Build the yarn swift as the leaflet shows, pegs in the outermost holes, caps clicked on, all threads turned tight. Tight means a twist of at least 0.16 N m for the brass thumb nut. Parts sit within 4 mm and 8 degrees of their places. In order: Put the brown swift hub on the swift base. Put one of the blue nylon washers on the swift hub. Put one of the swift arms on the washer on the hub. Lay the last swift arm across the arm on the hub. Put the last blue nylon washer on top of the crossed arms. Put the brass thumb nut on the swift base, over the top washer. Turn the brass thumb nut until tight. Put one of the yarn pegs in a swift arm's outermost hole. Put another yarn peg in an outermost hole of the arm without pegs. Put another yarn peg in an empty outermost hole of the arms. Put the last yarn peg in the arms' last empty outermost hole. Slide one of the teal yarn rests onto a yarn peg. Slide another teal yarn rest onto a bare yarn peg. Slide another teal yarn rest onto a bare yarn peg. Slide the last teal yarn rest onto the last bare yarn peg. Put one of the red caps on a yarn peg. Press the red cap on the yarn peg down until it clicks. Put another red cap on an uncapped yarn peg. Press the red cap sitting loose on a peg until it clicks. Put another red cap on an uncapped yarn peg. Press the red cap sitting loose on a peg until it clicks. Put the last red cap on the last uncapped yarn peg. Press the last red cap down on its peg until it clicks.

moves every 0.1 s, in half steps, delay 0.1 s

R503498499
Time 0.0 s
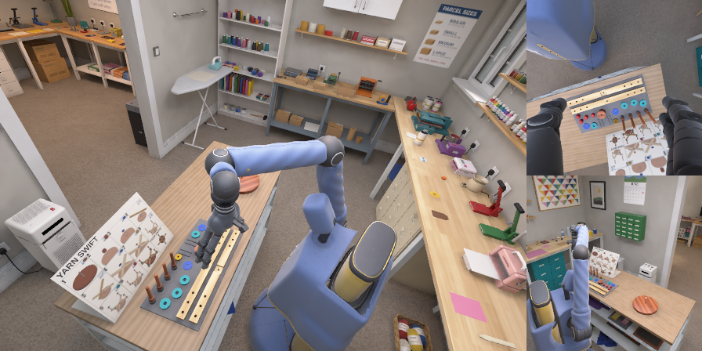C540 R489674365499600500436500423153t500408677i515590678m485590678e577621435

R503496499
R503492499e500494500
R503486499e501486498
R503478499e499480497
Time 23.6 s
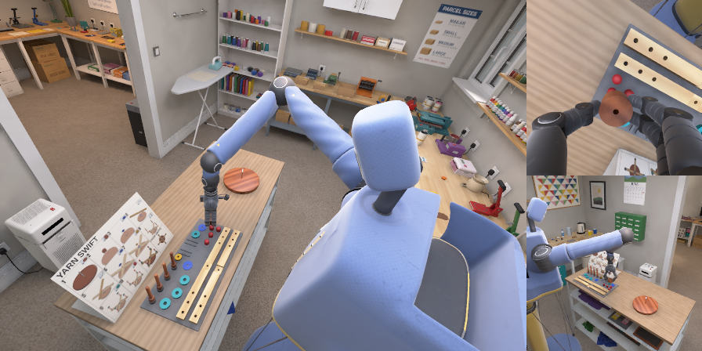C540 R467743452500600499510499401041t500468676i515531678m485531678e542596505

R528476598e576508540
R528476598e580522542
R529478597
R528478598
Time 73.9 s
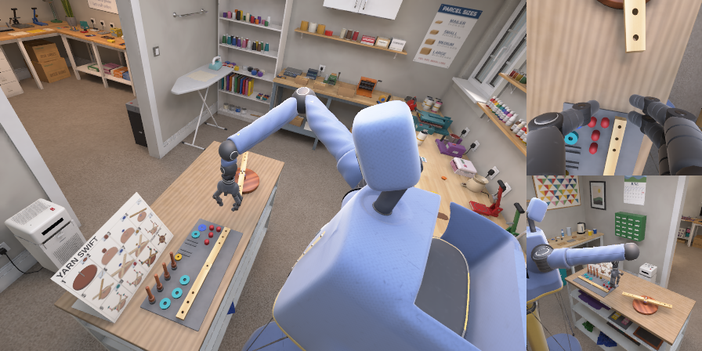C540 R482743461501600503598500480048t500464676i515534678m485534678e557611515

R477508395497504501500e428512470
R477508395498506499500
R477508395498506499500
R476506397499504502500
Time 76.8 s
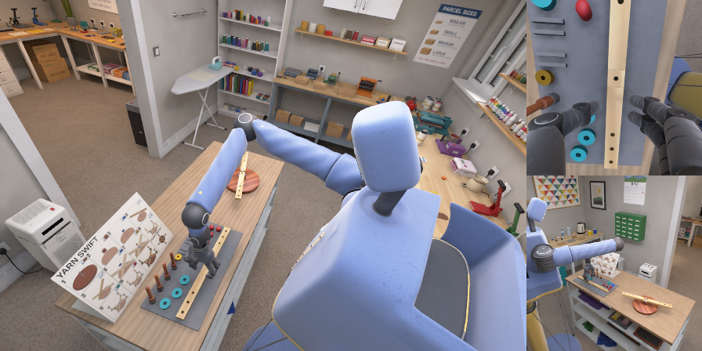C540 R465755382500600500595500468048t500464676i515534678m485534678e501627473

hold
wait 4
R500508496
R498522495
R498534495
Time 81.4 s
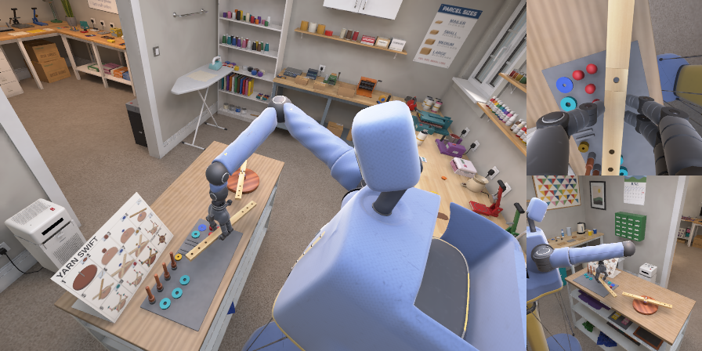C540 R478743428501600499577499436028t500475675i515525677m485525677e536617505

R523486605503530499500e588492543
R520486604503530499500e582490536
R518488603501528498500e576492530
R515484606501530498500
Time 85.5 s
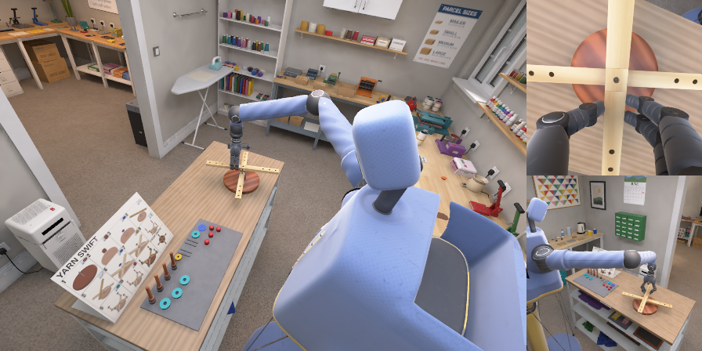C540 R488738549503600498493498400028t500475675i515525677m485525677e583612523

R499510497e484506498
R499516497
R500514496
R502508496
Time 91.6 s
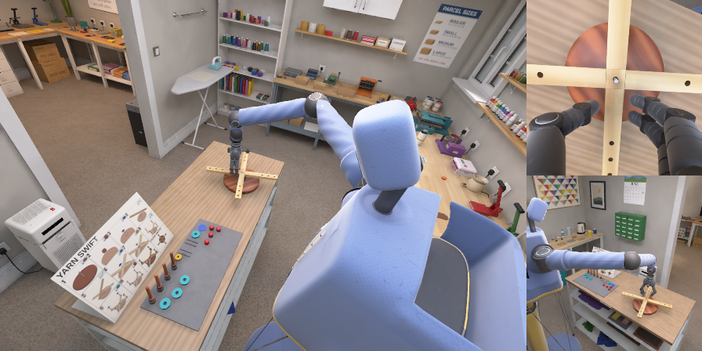C540 R488745549503600498493499400048t500464677i515535678m485534678e581616523

hold
hold
Rm500501500
Rt500492503i500508502m500508502
Rt500477505i500524504m500525504
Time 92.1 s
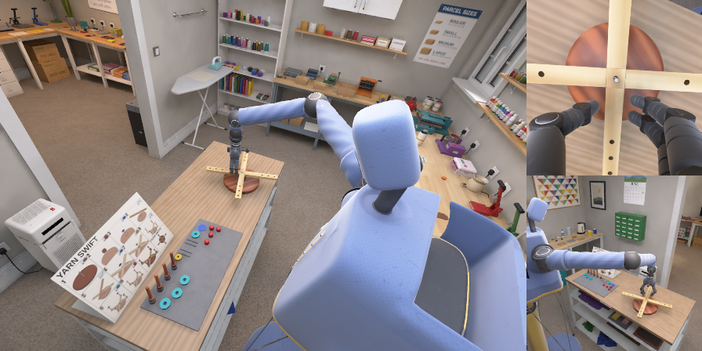C540 R487745549503600498493498400049t500464677i515535678m485535679e581615523

Rt500455503i500543502m500544502
Rt500457499i500544498m500544498
Rt500468494i500528496m500528496
Rt500485495i500516496m500515496
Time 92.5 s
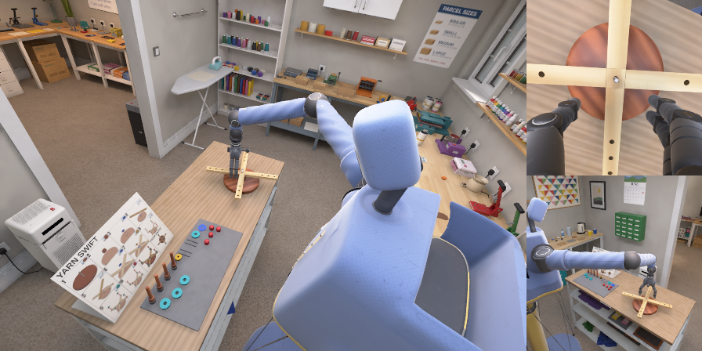C540 R487745549503600498493498400141t500418680i515581681m485581681e581615523

Ri500507498
R502496496
Rt500504500i500496500m500497500
R502488496t500512500i500488500m500489500
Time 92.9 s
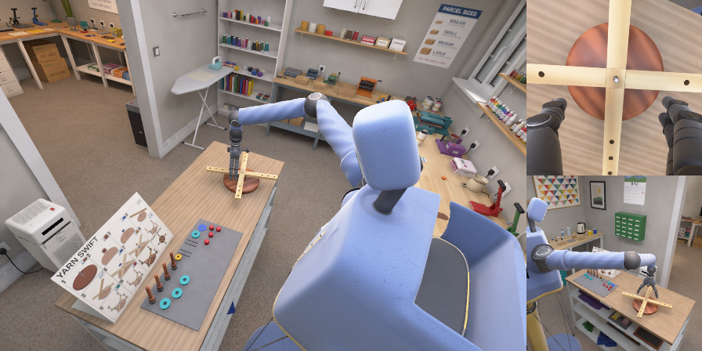C540 R488745549503600498493498400153t500408677i515590678m485590678e581615523

R498478495t500512500m500489500
R495468487t500510499i500490499m500490499e493484497
R491464475500498500500t500507499i500490499m500490499
R487468458500494500500t500506500i500489500m500489500
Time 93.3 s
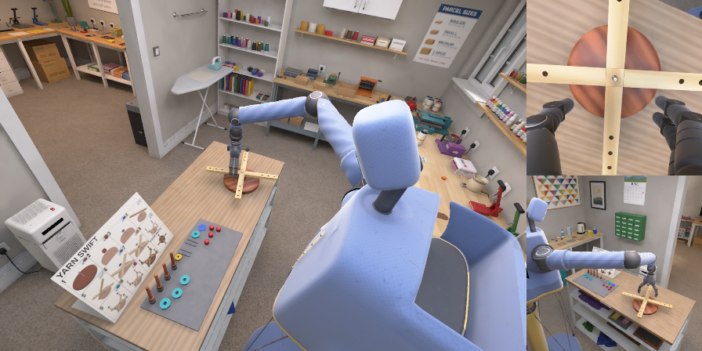C540 R487740547503600498493499400131t500423677i515575678m485576678e582612523

R482480445500490500500t500506500i500488500m500488500
R476494434500486500500t500507500i500488500m500488500
R474504428500486500500t500507500i500488500m500489500
R474510426497484501500t500508500i500488500m500488500
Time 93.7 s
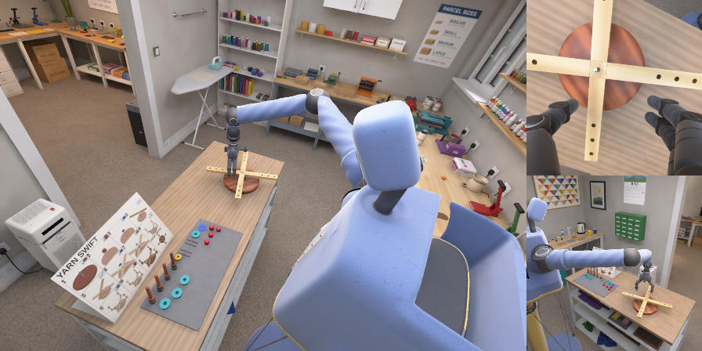C540 R483737537503600499500499400111t500430677i515562678m485563678e580610522

R474512426497484501500t500508500i500488500m500488500e470506494
R472512426499482502500t500509500i500488495m500488496
R472512426500482500500t500509500i500488490m500488491
R474512426500482500500t500510500i500487483m500487484
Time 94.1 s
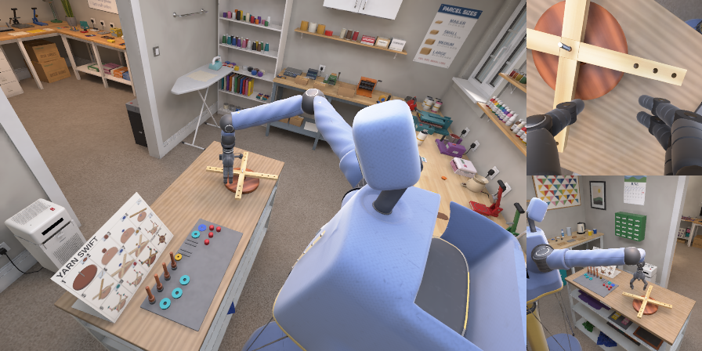C540 R477741519503600499514498401082t500441677i515545675m485546676e573611521

R472512426499482502500t500509500i500489487m500488486
R474514426499482502500t500511493i500497493m500497493e467506491
R472514426499482502500t500512488i500497498m500497497
R474512426499480502500t500512484
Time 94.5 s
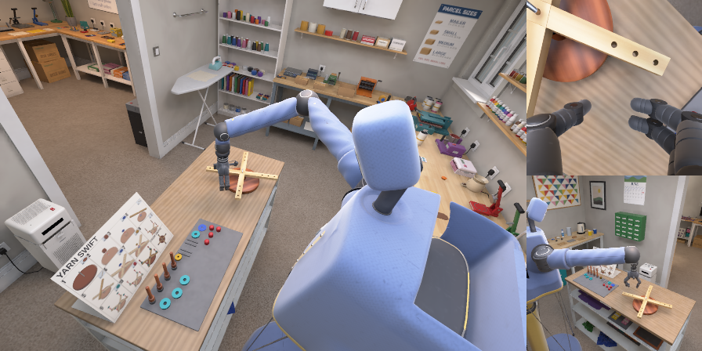C540 R471744503502600499528499404057t500455673i515533661m485534661e565612518

R474512426499480502500t500510490i500499499m500501500
R475512425499482502500t500505500i500495498m500496498
R472512426499482502500t500496503i500499500m500499500
R472512426500482500500t500500497e451510482
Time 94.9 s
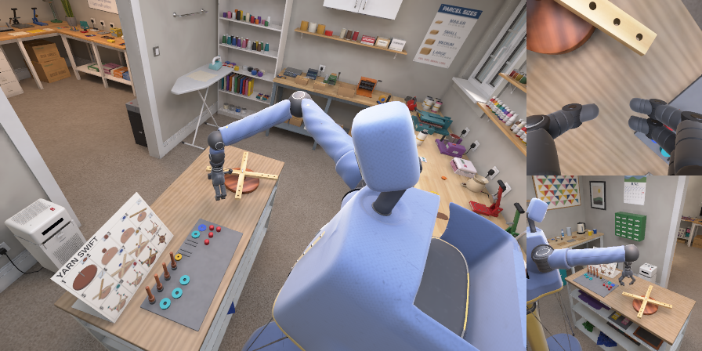C540 R466747489501600499540499408044t500466661i515531660m485533660e559614516

R472512426500482500500t500503495e446508478
R472514426499482502500t500506496i500496498m500495498e449508477
R475514429499484502500t500501499i500501500m500500499e456514480
R476510432501484503500t500500499m500501500
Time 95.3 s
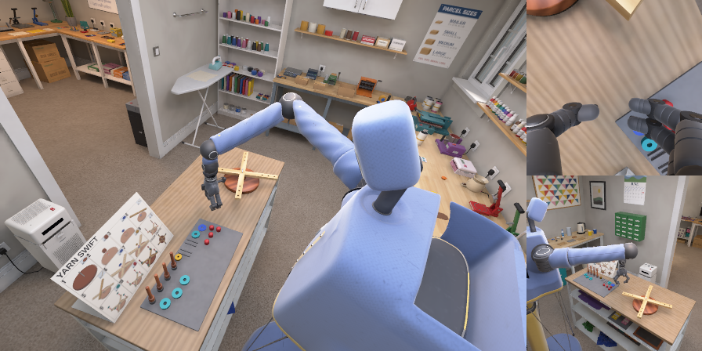C540 R460751472501600500554499416039t500468659i515529659m485529659e545616510

R478512434501486503500t500499500
R478512439500488500500
R480512444500488500500
R482512454500492500500
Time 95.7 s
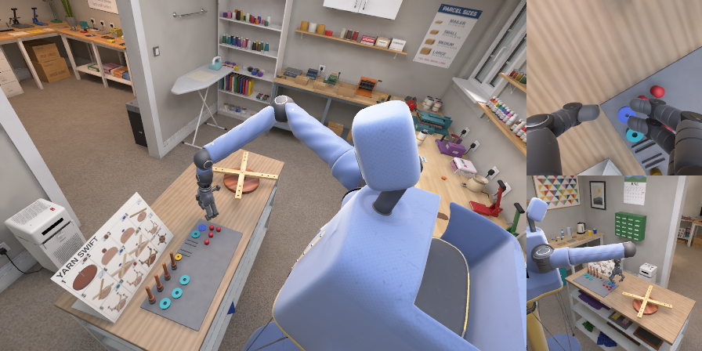C540 R455754458500600500562500422042t500467659i515531660m485531660e536619505

R486512460499494502500
R490512468
R495514476500498500500e481512488
R496512488e488508493
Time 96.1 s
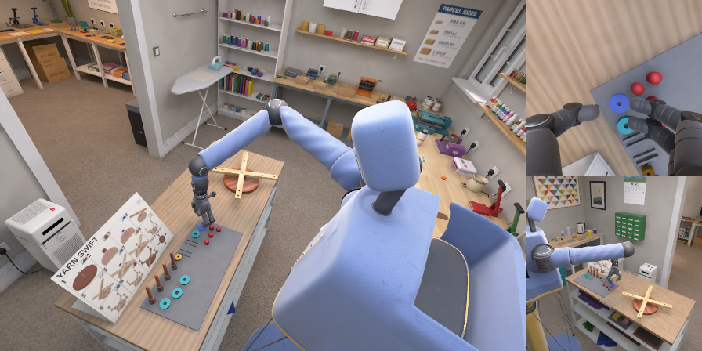C540 R452758450500600500565500424042t500467659i515531660m485531660e531621502

R498510495e496512498
R500506496e498510499
R502504496e498504499
Re500506500
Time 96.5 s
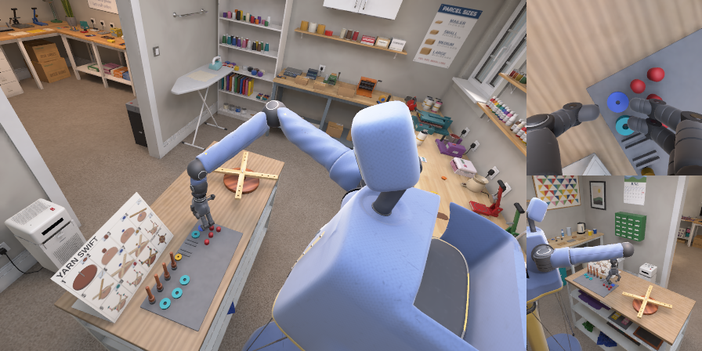C540 R452760450500600500565500424042t500467659i515531660m485531660e530622501

hold
hold
hold
R501486498
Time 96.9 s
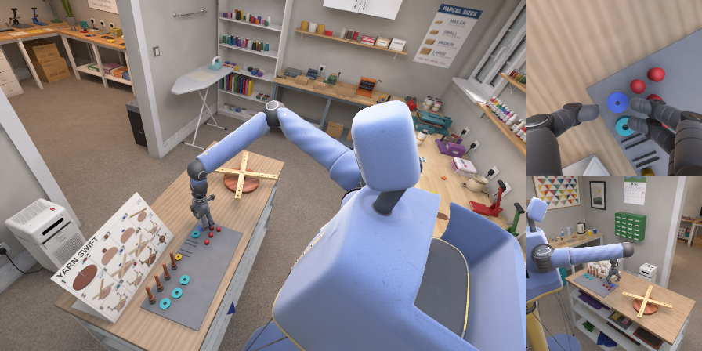C540 R452760450500600500565500424042t500467659i515531660m485531660e530622501

R502476496500498500500
R502478496500484500500
R502488496500470500500
R499494497500470500500
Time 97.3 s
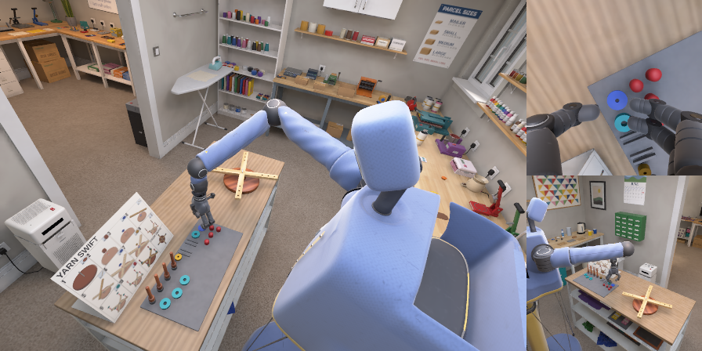C540 R452757449500600500569500428042t500467659i515531660m485531660e531620501

R499496497500476500500
R501496498500478500500e495488496
R501496498500478500500
R501496498500472500500
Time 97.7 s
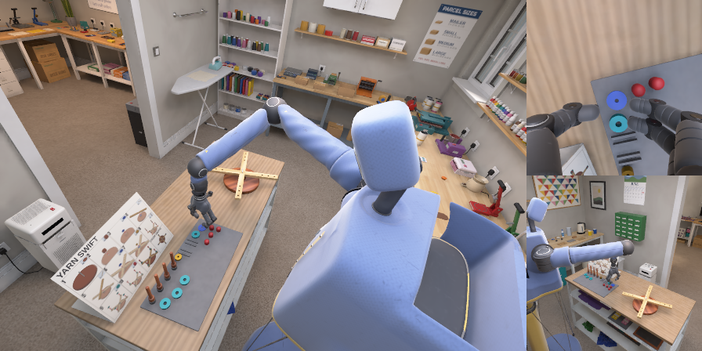C540 R452757450500600500584500445042t500467659i515531660m485531660e530617500

R499496497500464500500
R499496497500462500500
R502496496500462500500
R502496496500462500500
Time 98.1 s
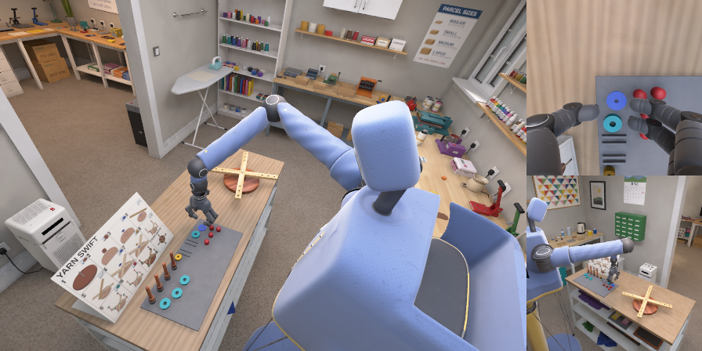C540 R452756450500600500595500469042t500467659i515531660m485531660e529614500

R501496498500462500500
R501496498500462500500e492484492
R501496498502462501500
R499494497502462501500
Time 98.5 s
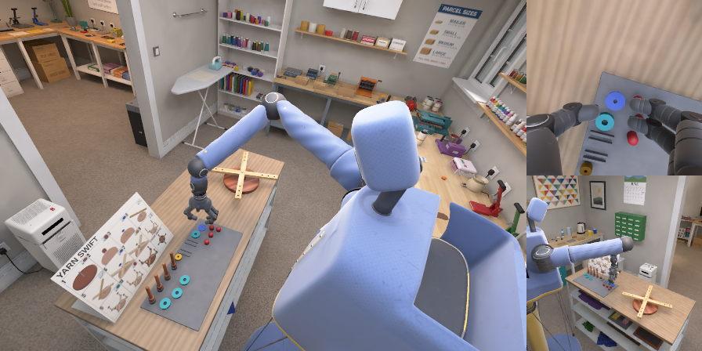C540 R452756450500600500600500499042t500467659i515531660m485531660e527610498

R500496496500462500500
R502496496500462500500
R502496496500462500500
R501496498500462500500
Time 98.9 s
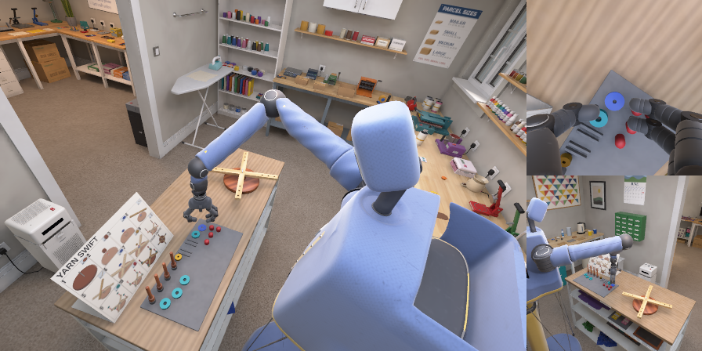C540 R452756450500600500596500528042t500467659i515531660m485531660e526607497

R501496498500462500500
R502496496500464500500e489484489
R502496496500462500500
R499496497500462500500e504516506
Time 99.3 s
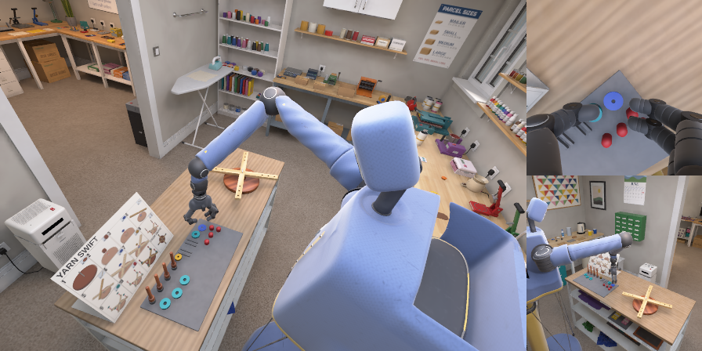C540 R452755450500600500586500551042t500467659i515531660m485531660e525604495

R499496497500462500500e510526513
R501498498500462500500
R502496496500462500500
R500496494500464500500
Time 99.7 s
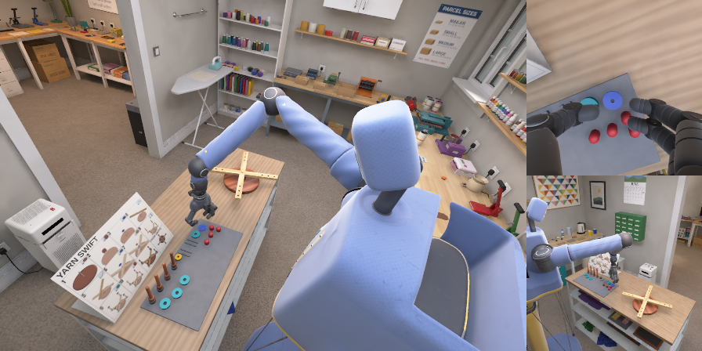C540 R452755450500600500567500574042t500467659i515531660m485531660e526605496

R500496496500464500500
R502498496500462500500e504518506
R502498496500462500500e507524509
R501500498500462500500
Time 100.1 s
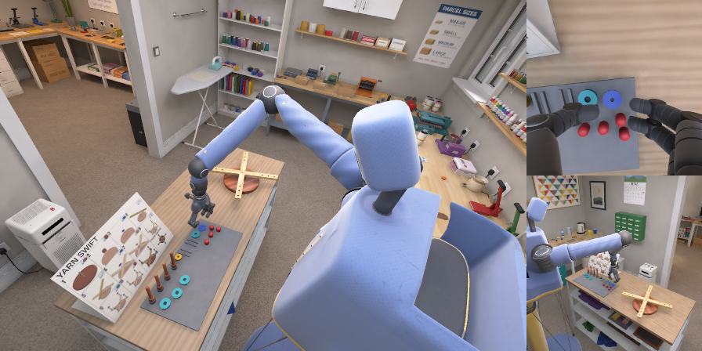C540 R452755449500600500540500592042t500467659i515531660m485531660e526605496

R499498497500462500500
R500498494500468500500
R500498494500476500500
R502498496500478500500
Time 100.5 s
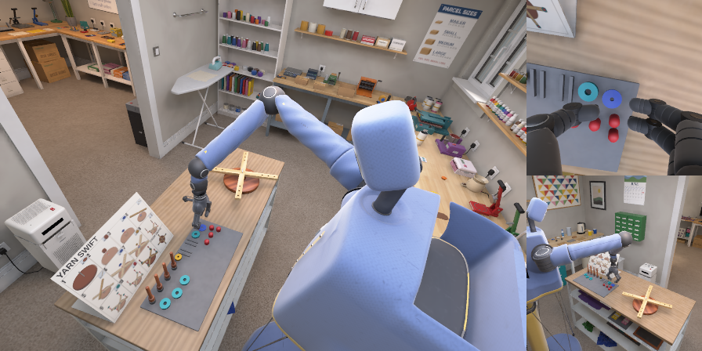C540 R452755449500600500515500599042t500467659i515531660m485531660e525603495

R501498498500478500500
R500500496500472500500
R501504492500470500500t500501500i500499500m500499500
R501514492500482500500
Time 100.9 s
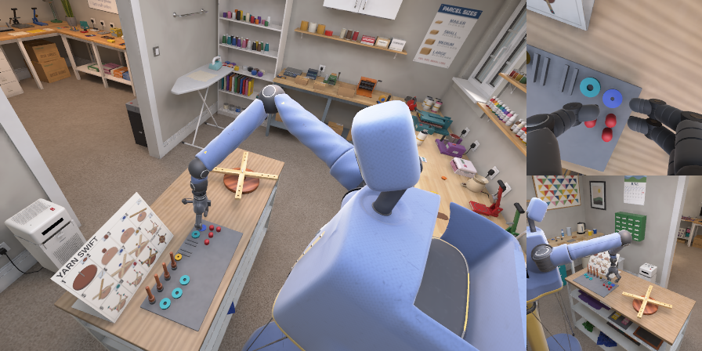C540 R452756449500600500495500600042t500467659i515531660m485531660e523602493

R502522494
R502518496
R501508498
R501502498
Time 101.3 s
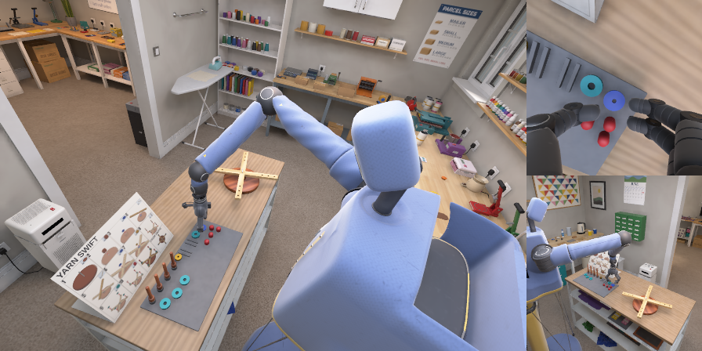C540 R452760448500600500490501600040t500468659i515530660m485530660e522605493

hold
hold
R502512496
R502526496
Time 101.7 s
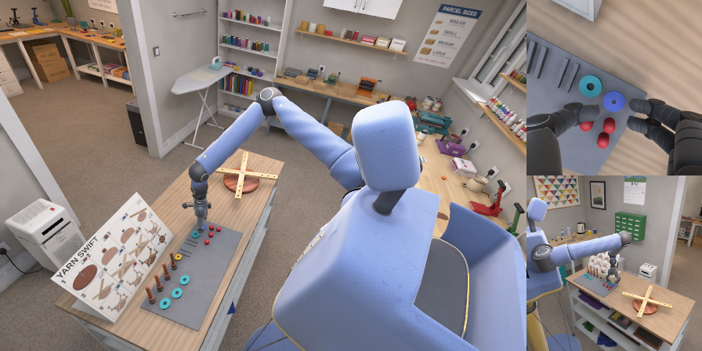C540 R452761448500600500490500600040t500468659i515530660m485530660e522606493

R502536496
R501538498e500544506
R501528498e506550511
R502518496e510542513
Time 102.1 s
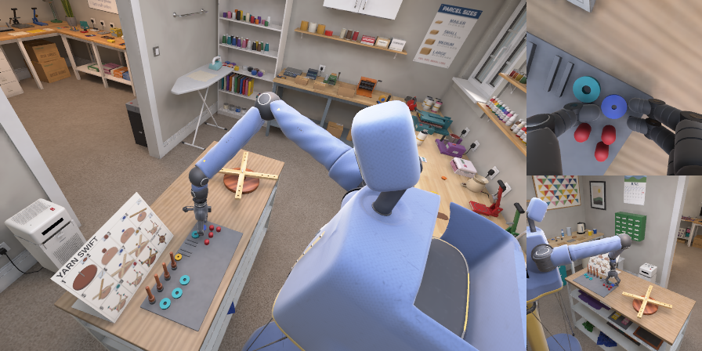C540 R452768448500600500491500600040t500468659i515530660m485530660e521611493

R501506498e506524507
hold
R502502496i500501501
hold
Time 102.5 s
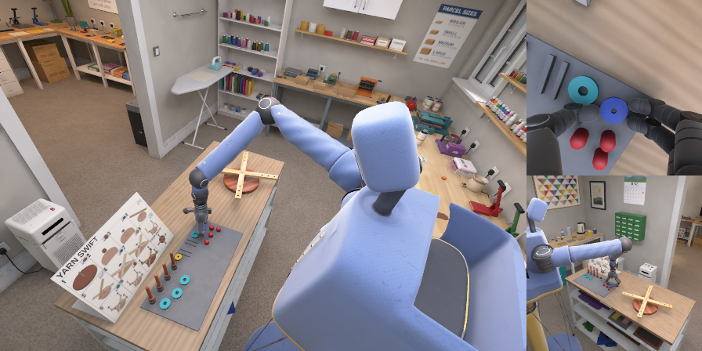C540 R452770448500600500490500600040t500468658i515530659m485530659e522616495

Rt500504500i500497501m500497501
R502502496t500505500i500496501m500496501
R502502494
Rt500503500i500495500m500495500
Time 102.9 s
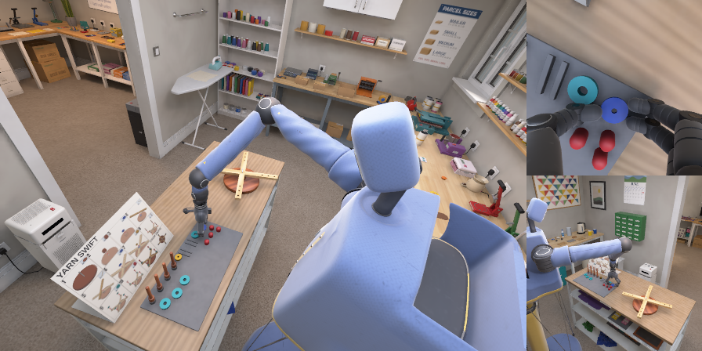C540 R452770448500600500491500600034t500472658i515528660m485529660e522616495

Rt500502500i500495500m500495500
Rt500498500i500500501m500500501
Rt500499499i500499499m500499499
Rt500500499i500498499m500498499
hold
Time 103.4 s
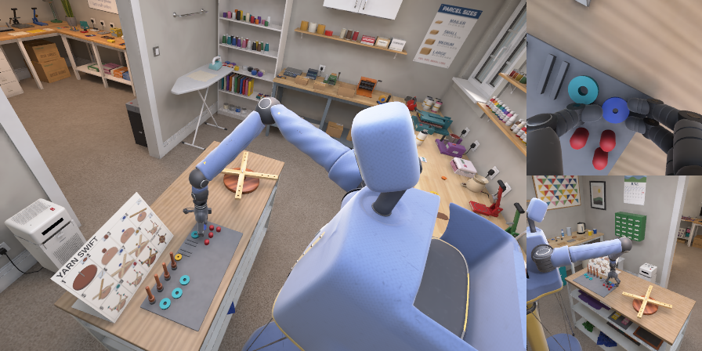C540 R452770448500600500491500600033t500472658i515528659m485527659e522616495

hold
R502494494
R502486494
R499480497t500501500
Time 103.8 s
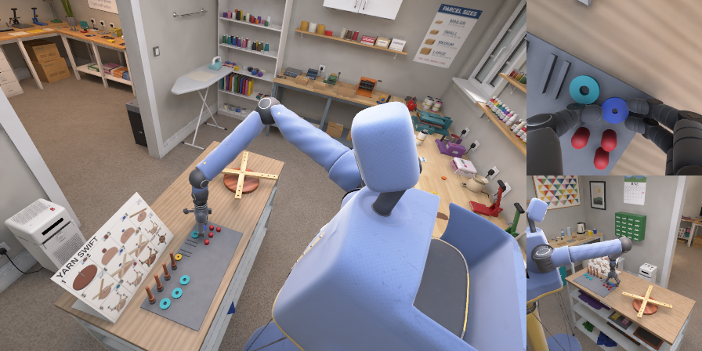C540 R453770448500600500490500600033t500472658i515527659m485527659e522616495

R501476498
R504466500
R507452505
R512434522500502500500
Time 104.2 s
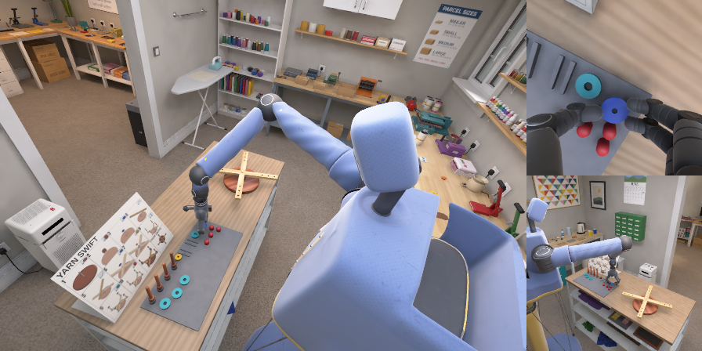C540 R453762448500600500491500600033t500472658i515527659m485526659e525610496

R522424540500508500500
R535434562500514500500
R548452578501516498500e569466537
R552470589501520498500
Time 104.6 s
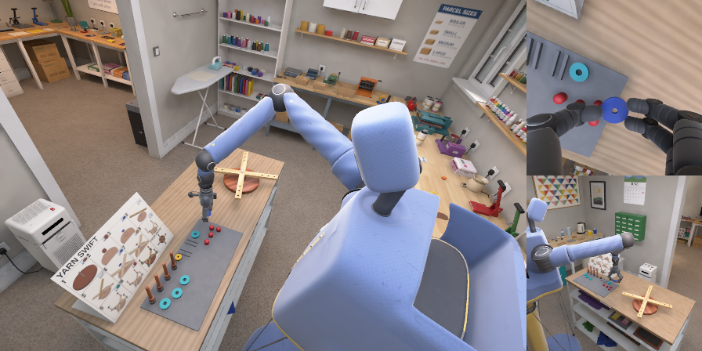C540 R460749462500600500499500600033t500472658i515527659m485526659e539601504

R553480591501522498500
R557486593501522498500
R555484592500522500500e594524545
R553484591500522500500e594532544
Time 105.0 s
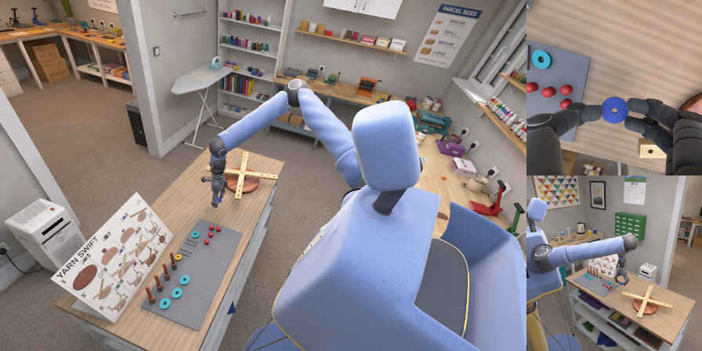C540 R472745483500600499516501599033t500472658i515527659m485526659e558601514

R555484592501522498500e582516532
R553482591503522499500e575498523
R555484592503522499500e574498520
R554484590501522498500e570508518
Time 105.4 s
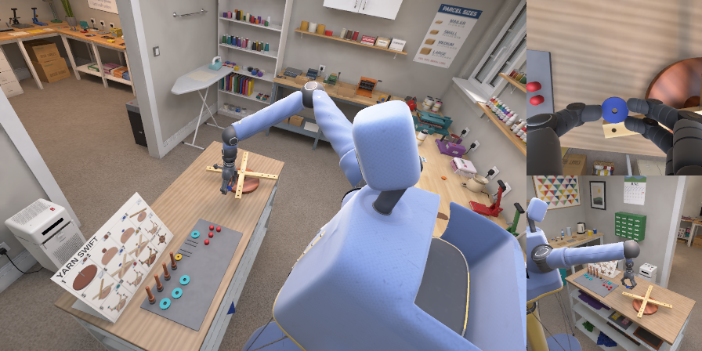C540 R483742504500600499532501595033t500472658i515527659m485526659e576602520

R552482593501522498500e576528521
R554484590502520501500e573530517
R554486590502520501500
R550486584503518499500
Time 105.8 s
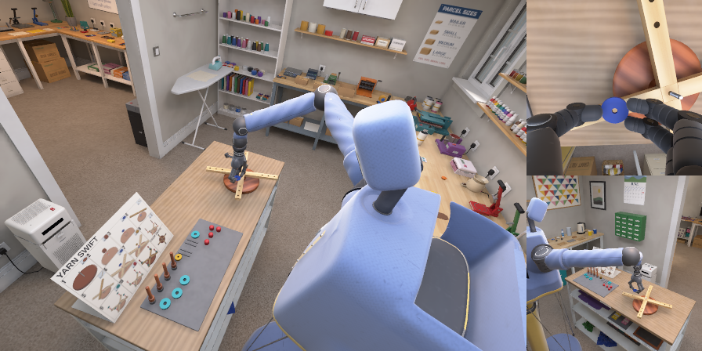C540 R495739525499600499547501588033t500472658i515527659m485526659e593605524

R543488574501516498500
R537490561501512498500
R532494552503510499500
R523500538
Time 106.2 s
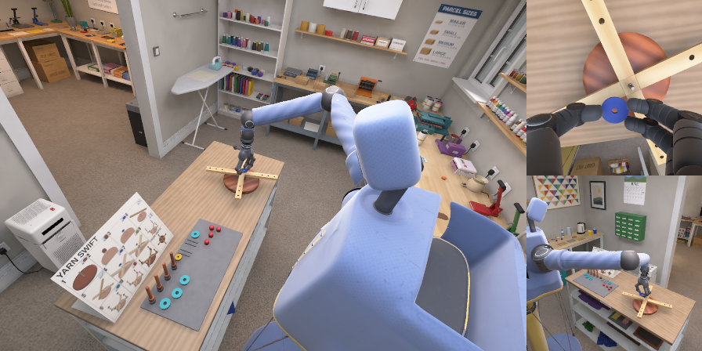C540 R502738538500600499555501584033t500472658i515527659m485526659e599606525

R516506524
R507506509
R502506501
hold
